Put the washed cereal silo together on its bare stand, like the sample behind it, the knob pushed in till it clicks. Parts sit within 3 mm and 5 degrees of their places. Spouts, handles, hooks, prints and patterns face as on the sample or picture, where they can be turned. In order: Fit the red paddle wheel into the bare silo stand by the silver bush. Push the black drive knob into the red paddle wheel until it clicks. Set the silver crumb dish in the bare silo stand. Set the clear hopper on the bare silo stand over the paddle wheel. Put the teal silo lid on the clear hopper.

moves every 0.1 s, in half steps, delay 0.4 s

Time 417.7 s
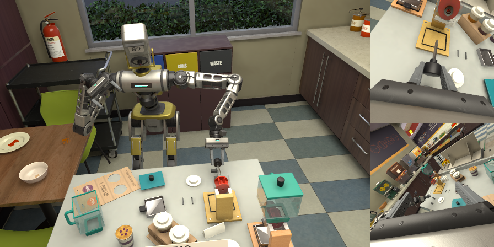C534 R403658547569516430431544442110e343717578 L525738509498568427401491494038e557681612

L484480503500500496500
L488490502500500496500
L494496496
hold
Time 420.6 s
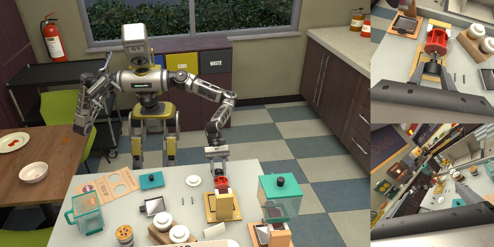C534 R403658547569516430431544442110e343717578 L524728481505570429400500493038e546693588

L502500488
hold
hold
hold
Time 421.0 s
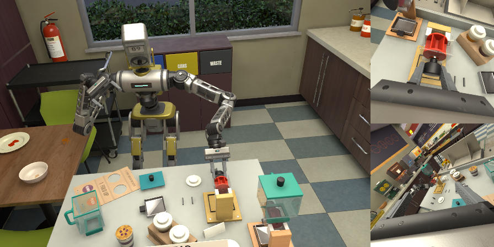C534 R403658547569516430431544442110e343717578 L524728479505570429400500493038e544693586

L502500492
L502500496
L500500498
L500500498500500500520
hold
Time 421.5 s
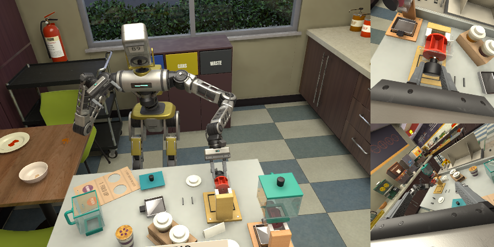C534 R403658547569516430431544442110e343717578 L524728478505570429400500493038e544693586

hold
L500500502
hold
hold
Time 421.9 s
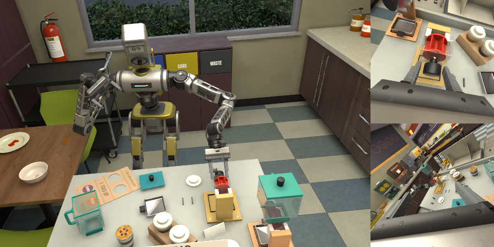C534 R403658547569516430431544442110e343717578 L524728478505570429400500493058e545693586

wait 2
L500496506
L500488512
L499476524
L495468532
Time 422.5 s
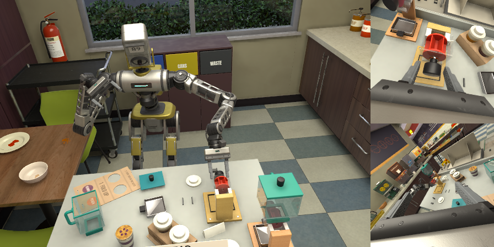C534 R403658547569516430431544442110e343717578 L524728478505570429400500493058e544693586

L485464538
L473466539502498502460
L453480529506496504460
L433496518508496504460
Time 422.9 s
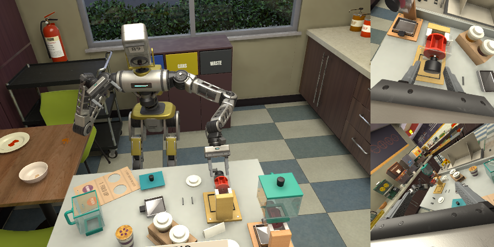C534 R403658547569516430431544442110e343717578 L524725481505570429400500493058e546692588

L416514505508496504486
L406528493508494504500
L400532489508494504500
L400530489508494502500
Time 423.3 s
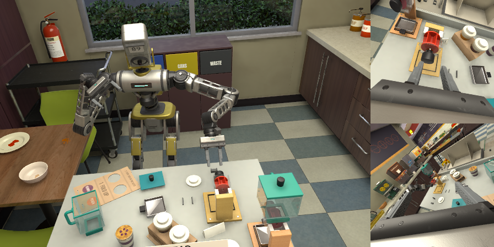C534 R403658547569516430431544442110e343717578 L518719489505571430400499492028e548689591

L402528489506494500500
L400528491504494500500e434514444
L400526493502494500500e432514450
L400520493498494498500
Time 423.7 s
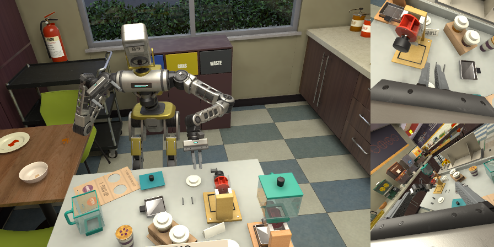C534 R403658547569516430431544443110e343717578 L495724489506576436401497487014e536696576

L398520495498494496500
L398516497496496496500
L400516497494496496500
L404518497492496498500e421492468
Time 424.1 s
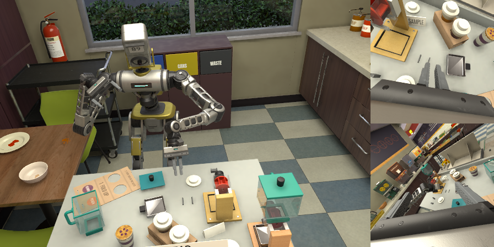C534 R403658547569516430431544442110e343717578 L473730487510578438402498482014e521700565

L412526493492496498500e429478472
L428532486492496496500e433476478
L449540482494498498500e445478484
L471542481496500500500e464482489
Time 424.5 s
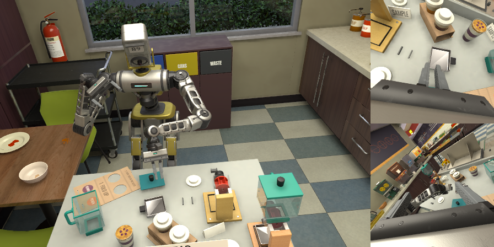C534 R403658547569516430431544443110e343717578 L451734486514575436402500478014e502701558

L488534484498500500500e476494495
L496520490
L500512496
L500506498
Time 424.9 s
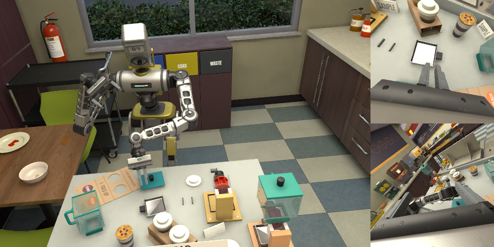C534 R403658547569516430431544443110e343717578 L438740483517571432403501476014e492697554

hold
L500500500
hold
hold
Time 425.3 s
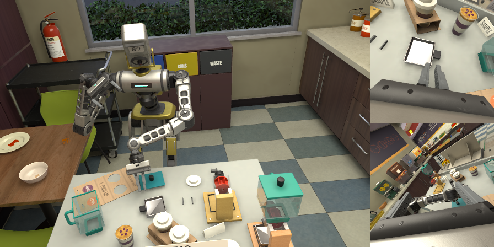C534 R403658547569516430431544442110e343717578 L436746481517571432403500476014e488697554

hold
L500506496
L502512492
L504522486e490498498
L505530480e484494497
L505532476e484502501
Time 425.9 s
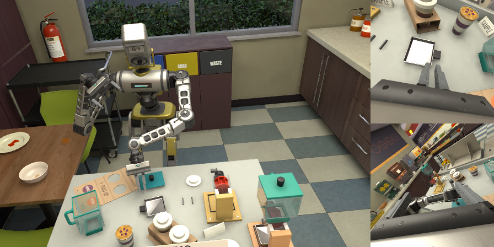C534 R403658547569516430431544442110e343717578 L436746480517571432403500476014e488697554

L507532476e482510503
L505528480498500500500
L505520484
L504514490500500500500
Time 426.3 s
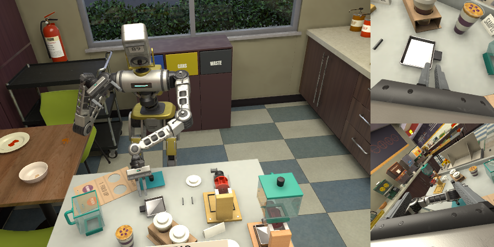C534 R403658547569516430431544442110e343717578 L437751477517571432403500476014e486697554

L502508494
hold
hold
L500500500500500500486
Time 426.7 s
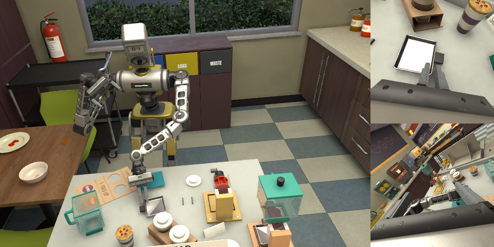C534 R403658547569516430431544442110e343717579 L438757472517570431403500476014e482699554

hold
hold
hold
hold
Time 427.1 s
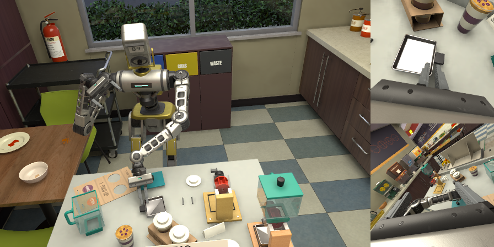C534 R403658547569516430431544442110e343717579 L438758472517571431403500476008e482699554

hold
L500492500
L500480500
L502460500
L506444502500504500500
L514432508500510500500
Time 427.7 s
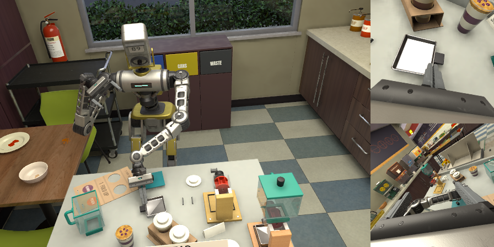C534 R403658547569516430431544442110e343717579 L438758472517571431403500476002e482699554

L524428513500516500500
L537428519500524500500
L545432525500532500500
L551440530500536500500
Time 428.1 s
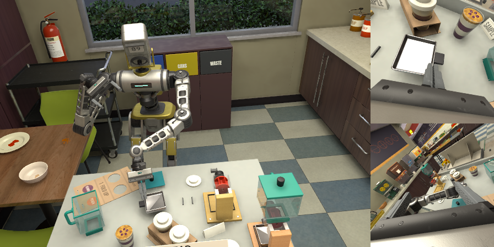C534 R403658547569516430431544442110e343717579 L439746473515571431402500479002e489694553

L553444532500536500500
L553444532500536500500
L553446532500538500500
L555446532500538500500
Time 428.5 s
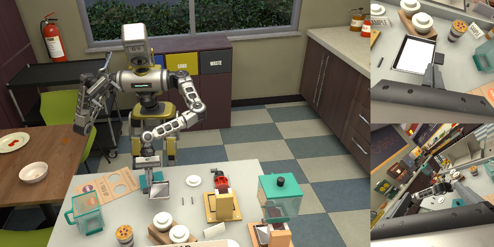C534 R403658547569516430431544442110e343717579 L447732477501570429400500498002e504688555

L555444532500538500500
L553444532500536500500
L553446532500536500500
L549450532500534498500
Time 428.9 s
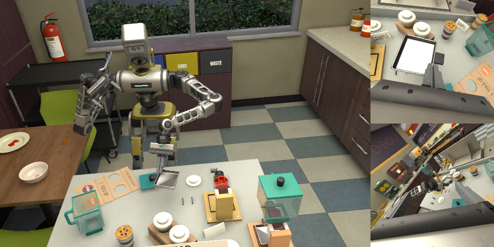C534 R403658547569516430431544442110e343717579 L459720485482570431403500526002e525682564

L543456529500530498500
L531468521500522500500
L520480511500514500500
L510492506500508500500
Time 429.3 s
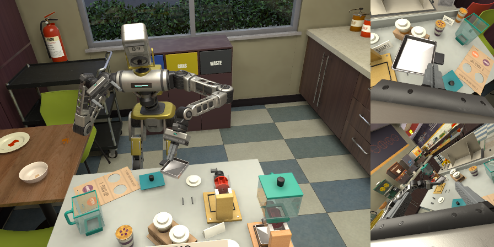C534 R403658547569516430431544442110e343717579 L471708492463570439414500551002e540677576

hold
hold
hold
B497500504
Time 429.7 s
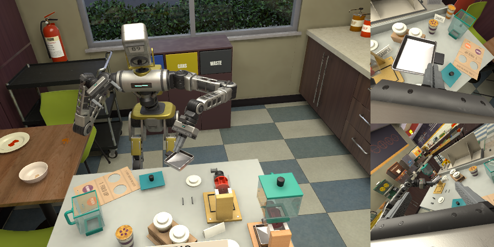C534 R403658547569516430431544442110e343717579 L477702496455570445423500563002e545675583

B491500515
B482500530
L504496502 B473499545
L504496504 B466498557
R502500502 B461497565
